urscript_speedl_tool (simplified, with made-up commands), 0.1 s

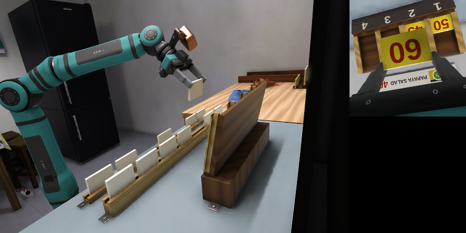R 62 101 701, 61 67 -42, 57 0 82, 86. Camera 373, -3 30 95, 99 11 0

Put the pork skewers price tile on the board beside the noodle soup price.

speedl(in_tool([-0.216, -0.109, 0.128, -0.01, 0.16, -0.02]), a=5)
rq_move(78)
